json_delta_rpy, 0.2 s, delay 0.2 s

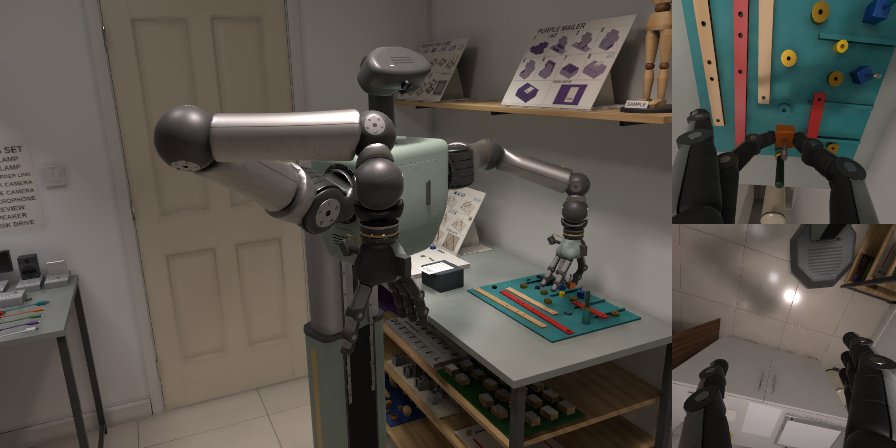R 379 -347 405, 0 -1 -100, 0 100 -1, 126, tips 0 -75 145, 23 74 147, 0 74 147, -23 74 147. L 195 687 121, 0 0 -100, 35 94 0, 16, tips 0 18 144, 23 -87 141, 0 -15 146, -23 -87 141. Base. Camera 935 -904 800, -73 62 -27, 66 75 -5

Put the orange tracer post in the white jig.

{"right": {"position": {"x": 1.9, "y": -1.8, "z": -1.1}}, "left": {"position": {"x": 1.4, "y": -1.2, "z": 0.6}, "grip": 0.01}, "base": {"forward": -9.9, "left": 4.4, "turn_left": 1.2}}
